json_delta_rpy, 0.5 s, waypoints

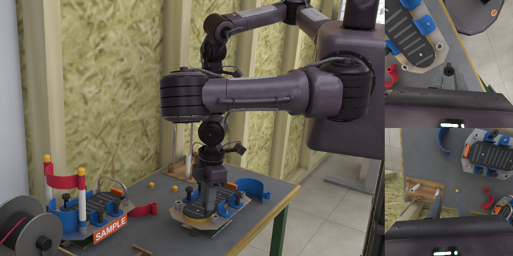R 467 -270 279, 0 0 -100, 0 100 0, 31. L 369 74 146, 0 0 -100, -63 78 -1, 22. Base. Camera 114 1161 760, 26 -90 -34, -96 -29 5

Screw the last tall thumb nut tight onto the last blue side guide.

{"right": {"position": {"x": -0.4, "y": 0.3, "z": 0.8}, "rotation": {"roll": -0.2, "pitch": 0.2, "yaw": 0.7}}, "left": {"position": {"x": -17.0, "y": -47.0, "z": 0.0}, "rotation": {"roll": 0.1, "pitch": 0.4, "yaw": 52.9}, "grip": 0.00}, "base": {"forward": 0.7, "left": -0.1, "turn_left": 0.0}}
